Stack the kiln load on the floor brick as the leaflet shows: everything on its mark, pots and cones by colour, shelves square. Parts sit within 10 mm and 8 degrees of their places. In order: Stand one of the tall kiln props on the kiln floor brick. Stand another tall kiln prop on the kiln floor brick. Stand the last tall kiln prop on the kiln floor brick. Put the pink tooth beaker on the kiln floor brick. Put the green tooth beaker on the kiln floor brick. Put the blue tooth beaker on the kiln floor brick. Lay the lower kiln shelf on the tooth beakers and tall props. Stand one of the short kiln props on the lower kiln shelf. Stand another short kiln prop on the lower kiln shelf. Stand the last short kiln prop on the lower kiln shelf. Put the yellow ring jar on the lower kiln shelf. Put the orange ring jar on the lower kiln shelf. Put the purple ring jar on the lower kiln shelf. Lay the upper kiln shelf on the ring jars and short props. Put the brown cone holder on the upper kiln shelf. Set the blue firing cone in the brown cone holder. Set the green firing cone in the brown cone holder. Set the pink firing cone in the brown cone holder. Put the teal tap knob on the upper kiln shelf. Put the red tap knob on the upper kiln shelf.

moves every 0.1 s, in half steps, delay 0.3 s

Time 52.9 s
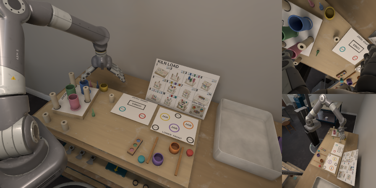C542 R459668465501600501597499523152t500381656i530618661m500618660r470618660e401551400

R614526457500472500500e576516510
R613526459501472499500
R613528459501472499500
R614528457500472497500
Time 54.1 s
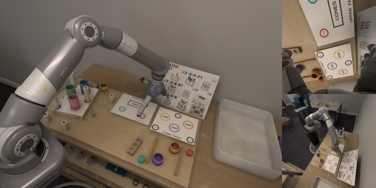C542 R534686437500600500563500578152t500380655i530619660m500619660r470619660e457567400

R590532467501478499500
R566530476501484499500
R543524484500490497500
R521518493500494497500
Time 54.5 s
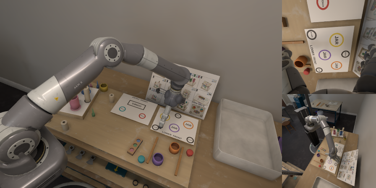C542 R558693427499600499545501589152t500380655i530619660m500619660r470619660e477581394

R507514499
hold
hold
hold
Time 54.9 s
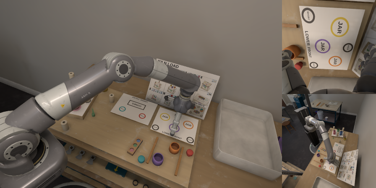C542 R569699423499600499536501593152t500380655i530619660m500619660r470619660e485591390

R500500500
R500504500
R500520503
R501540504
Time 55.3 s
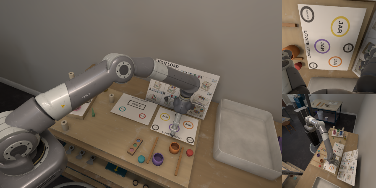C542 R569700423500600499536501593152t500380655i530619660m500619660r470619660e485591390

R501550504501502499500
R500550503
R499542501
R500534500e503526506
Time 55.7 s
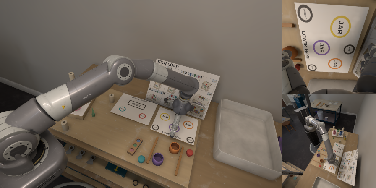C542 R569704424500600499536501593152t500380655i530619660m500619660r470619660e486595390

R500518500
hold
R500500500
hold
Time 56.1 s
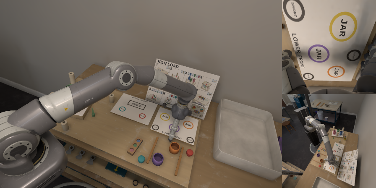C542 R569714424500600500537500593152t500380655i530619660m500619660r470619660e487601390

Rt500504504i500496502m500496502r500496502
Rt500512511i500487508m500487508r500487508
Rt500513511i500487508r500487508
Rt500513510i500489508m500489507r500489508
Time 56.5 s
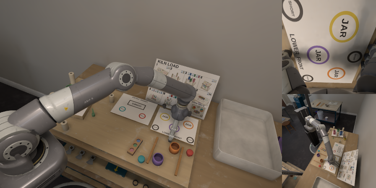C542 R569715424500600500537500593152t500380655i530619660m500619660r470619660e487601391

Rt500512507i500498501m500499501r500498501
Rt500526513i500491504m500492504r500491504
Rt500540517i500483508m500484508r500483508
Rt500538516i500482509m500481509r500481509
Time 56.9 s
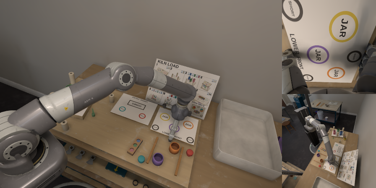C542 R569714424500600500537500593152t500385661i530611665m500611665r470611665e487601391

Rt500537516i500481510m500481510r500480510
hold
Rm500481510
R500500500
